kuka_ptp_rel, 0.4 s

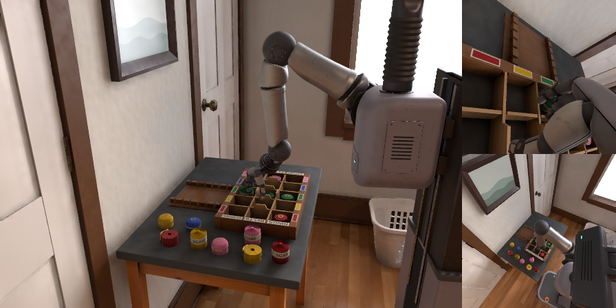R joints 126 2 -8 133 30 39 12, 384 -260 92, 0 -1 -100, 70 -72 1, 40, tips 13 3 104, 12 75 105, 5 37 62, -8 34 54. Torso joints 766. Base. Camera 281 902 679, 14 -92 -36, -99 -15 -2

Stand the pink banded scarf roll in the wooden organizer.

PTP_REL {A1 0.77, A2 -9.38, A3 13.87, A4 1.23, A5 10.32, A6 3.71, A7 -4.24}
GRIP(39.2)
SET_ring({ring_x 0.0, ring_y -0.4, ring_z 1.2})
